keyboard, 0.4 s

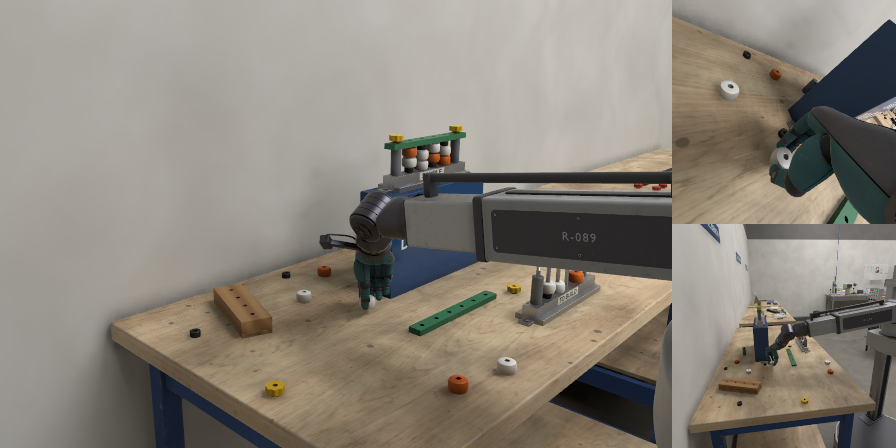R 58 494 1213, 0 100 1, 6 -1 100, 25, tips 15 27 121, 21 66 123, 4 69 123, -12 62 119, -28 64 108. Base. Camera 526, 0 27 96, 100 0 0

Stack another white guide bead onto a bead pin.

> d77 r30 w1 q13 x15 thumb 0 4 -1 index 0 -3 0 middle 0 -1 0
